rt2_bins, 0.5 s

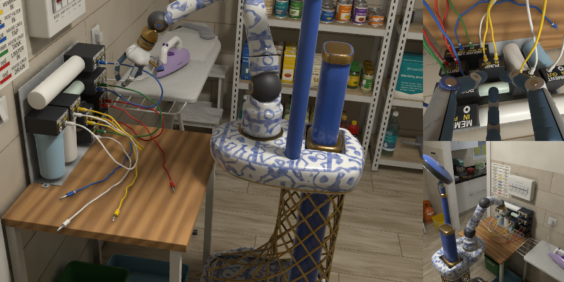R 564 -13 300, 48 10 -87, 47 81 35, 24, tips 0 -20 147, 17 10 147, -17 10 147. Base. Camera -39 1747 1075, 14 -87 -48, -98 -18 4

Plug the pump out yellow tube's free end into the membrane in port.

0 102 207 86 109 153 192 212 128 128 128 128 128 128 128 128 128 128 128 128
